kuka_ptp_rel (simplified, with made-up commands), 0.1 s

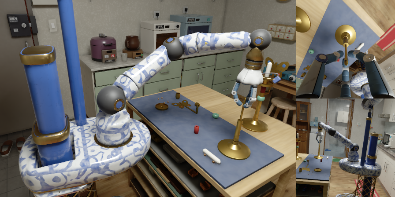R joints 159 -60 91 70 61 99 111, 568 -153 1025, -1 0 -100, -95 -30 1, 14, tips 0 -15 147, 13 8 146, -13 7 147. Torso joints 483. Base. Camera -70 -757 1410, 31 85 -43, 94 -34 2

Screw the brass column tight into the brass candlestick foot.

PTP_REL {A1 -0.02, A2 1.03, A3 1.53, A4 -0.17, A5 -1.56, A6 -0.86, A7 -11.20}
GRIP(13.6)
